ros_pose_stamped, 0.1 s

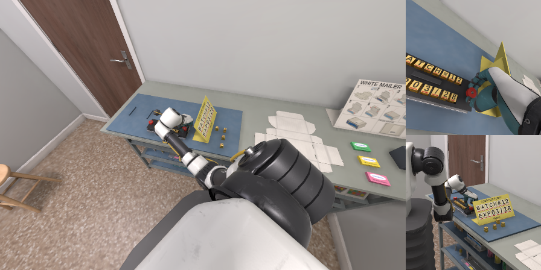R 489 -354 921, 1 1 -100, 33 -94 0, 20, tips 16 29 124, 24 64 125, 6 65 125, -10 42 56, -22 42 51. Base. Head -46 53. Camera 44 -55 1548, 42 -43 -80, -72 -70 0
pose: {position: {x: 0.4895, y: -0.3539, z: 0.9210}, orientation: {x: -0.986, y: -0.168, z: -0.004, w: 0.002}}
gripper: {position: 0.0203}
thumb: {thumb_x: 0.0157, thumb_y: 0.0292, thumb_z: 0.1243}
index: {index_x: 0.0238, index_y: 0.0643, index_z: 0.1248}
middle: {middle_x: 0.0064, middle_y: 0.0646, middle_z: 0.1249}
ring: {ring_x: -0.0100, ring_y: 0.0424, ring_z: 0.0562}
little: {little_x: -0.0218, little_y: 0.0417, little_z: 0.0508}
base: {forward: 0.0000, left: 0.0000, turn_left: 0.000}
head: {pan: -0.800, tilt: 0.921}

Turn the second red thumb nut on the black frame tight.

pose: {position: {x: 0.4894, y: -0.3548, z: 0.9209}, orientation: {x: -0.996, y: -0.090, z: 0.000, w: 0.001}}
gripper: {position: 0.0060}
thumb: {thumb_x: 0.0163, thumb_y: 0.0336, thumb_z: 0.1233}
index: {index_x: 0.0233, index_y: 0.0622, index_z: 0.1243}
middle: {middle_x: 0.0064, middle_y: 0.0625, middle_z: 0.1244}
ring: {ring_x: -0.0101, ring_y: 0.0426, ring_z: 0.0560}
little: {little_x: -0.0211, little_y: 0.0409, little_z: 0.0514}
base: {forward: 0.0001, left: 0.0000, turn_left: 0.000}
